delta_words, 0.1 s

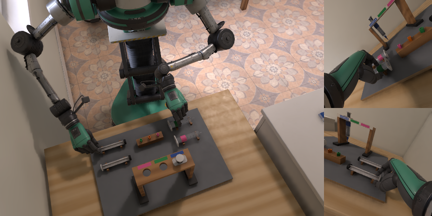R -286 965 396, 48 86 -20, 31 -38 -87, 4, tips 14 34 123, 15 62 125, 6 45 63, -10 43 56, -21 39 53. L 36 961 515, 24 88 -41, -30 46 83, 7, tips 15 -33 124, 15 -67 125, 6 -44 66, -10 -41 59, -20 -38 54. Base. Camera 1000, -3 85 52, 100 3 0

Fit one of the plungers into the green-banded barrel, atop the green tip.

R right 1 up 4 close 4t503514495i503482493m500500500r500500500l501500500 L up 5 close 7t502484494i502517495m500500500r500500500l501500500 B500500500
